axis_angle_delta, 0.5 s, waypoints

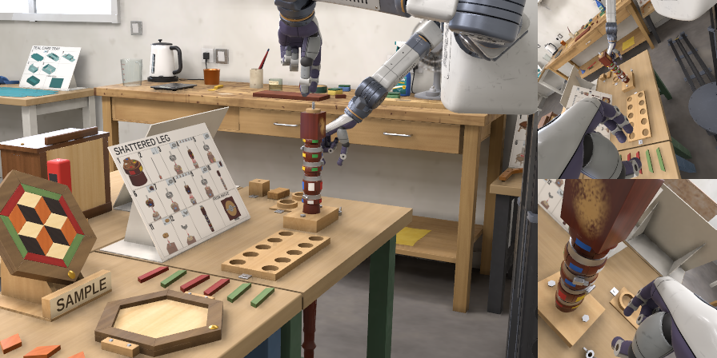R 396 -415 143, 0 9 -100, 100 -9 -1, 19, tips 15 23 124, 15 70 125, 6 43 74, -10 40 66, -22 39 60. L 400 330 435, 0 0 -100, 3 100 0, 31, tips 13 -24 124, 21 -74 125, 4 -67 125, -10 -42 57, -22 -41 51. Base. Camera 282 1686 587, 13 -96 -23, -99 -14 0

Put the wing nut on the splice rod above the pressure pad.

right position: -2.5 -0.2 -11.9; rotation: -0.46 0.04 -0.89 11.3; gripper: 1.9; thumb: 0.0 0.0 0.0; index: 0.0 0.0 0.0; middle: 0.0 0.0 0.0; ring: 0.0 0.0 0.0; little: 0.0 0.0 0.0
left position: 0.0 0.0 0.0; gripper: 3.1; thumb: 0.0 0.0 0.0; index: 0.0 0.0 0.0; middle: 0.0 0.0 0.0; ring: 0.0 -0.1 0.0; little: 0.1 0.0 0.1
